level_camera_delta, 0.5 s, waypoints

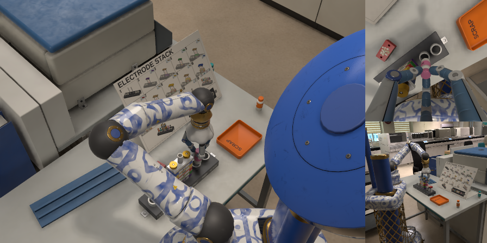R 57 1131 818, 0 100 0, 94 0 -35, 16, tips 0 -17 146, 14 8 146, -13 8 146. Base. Camera 2111, 0 77 64, 100 0 0

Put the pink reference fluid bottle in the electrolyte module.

R498505503500500500486t500508496i491495496m509494495 B500500500
